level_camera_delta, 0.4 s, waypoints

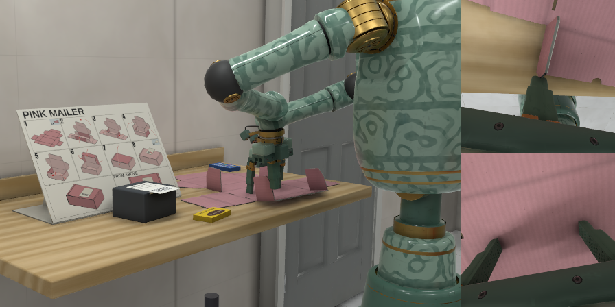R 106 370 1766, -7 99 8, 75 0 66, 107. L 123 324 1580, 8 99 8, 74 -11 66, 0. Base. Camera 386, 0 15 99, 100 -1 0

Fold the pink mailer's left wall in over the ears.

R501509500501500499501 L479480523500500500500 B500500500
